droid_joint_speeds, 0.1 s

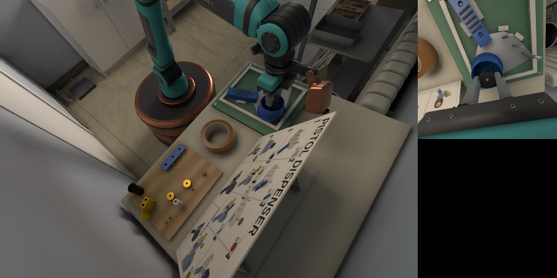R joints 5 13 86 0 81 -2, 793 -68 89, 0 0 -100, 5 100 0, 33. Camera 972 -441 605, -43 25 -87, 75 63 -19

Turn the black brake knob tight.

[0.01, 0.00, 0.00, 0.03, 0.00, -0.01, 0.61]
